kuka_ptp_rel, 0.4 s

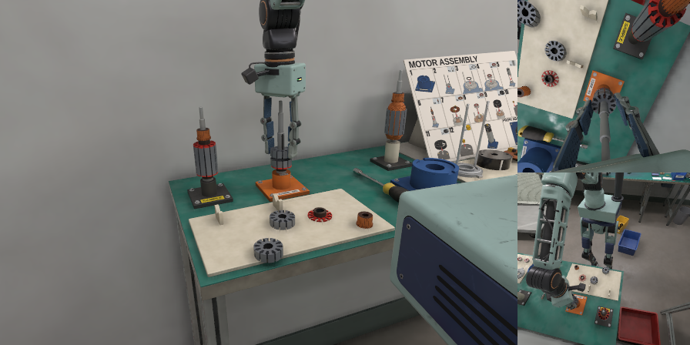R joints -12 57 -7 70 7 54 54, 647 87 103, 0 0 -100, 76 65 0, 49. Torso joints 427. Base. Camera -102 312 362, 90 -21 -38, -24 -97 -4

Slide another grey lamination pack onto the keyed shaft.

PTP_REL {A1 0.04, A2 0.75, A3 0.05, A4 -0.15, A5 0.06, A6 -0.57, A7 -0.03}
GRIP(38.9)
